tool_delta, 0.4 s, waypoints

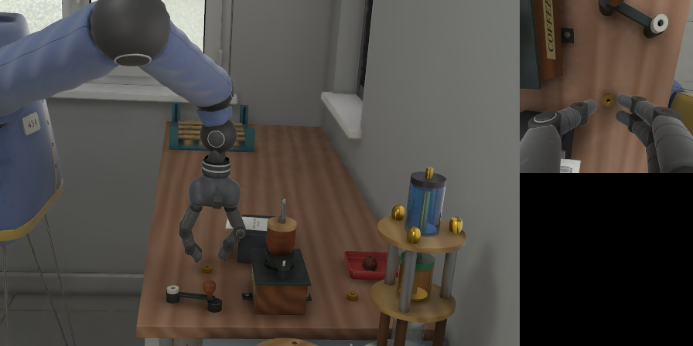R -69 687 1523, -3 100 -1, -100 -3 -7, 33, tips 0 -28 177, 15 27 178, -15 28 178. Base. Camera 737, 2 31 95, 100 -6 0

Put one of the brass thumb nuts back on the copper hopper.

R501500530500500500501t500500500i500500500m500500500 B500500500
